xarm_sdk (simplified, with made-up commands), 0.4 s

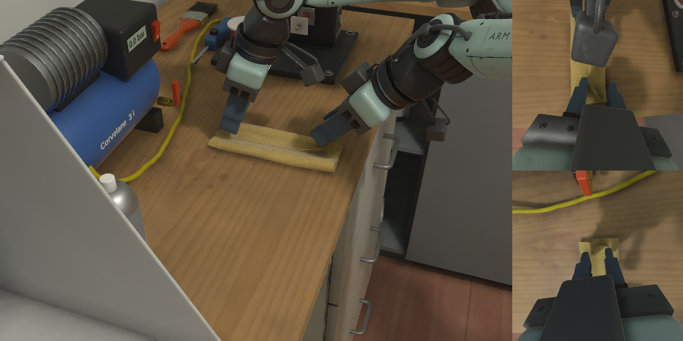R 547 -268 41, 31 -4 -95, -11 -99 0, 26. L 403 -245 49, 61 -28 -75, -41 -91 0, 34. Camera 404 461 541, 12 -77 -63, -99 -13 -2
right.set_servo_cartesian([547.3, -268.2, 40.6, 179.8, -18.0, -6.3])
right.set_gripper_position(233)
left.set_servo_cartesian([402.5, -245.2, 48.6, 179.9, -41.8, -24.3])
left.set_gripper_position(306)

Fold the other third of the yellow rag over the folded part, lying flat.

right.set_servo_cartesian([549.5, -267.6, 19.9, 182.4, -18.0, -7.2])
left.set_servo_cartesian([402.3, -245.0, 28.1, 179.9, -41.8, -24.3])
